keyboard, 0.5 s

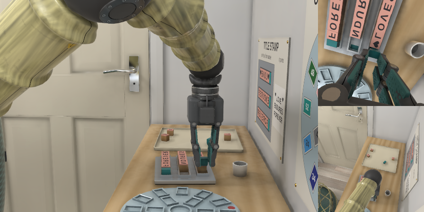R 108 283 837, 0 100 0, 100 0 0, 21. Camera 1150, 0 18 98, 100 1 0

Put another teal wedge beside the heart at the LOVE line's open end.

> a1 f23 w3 x9
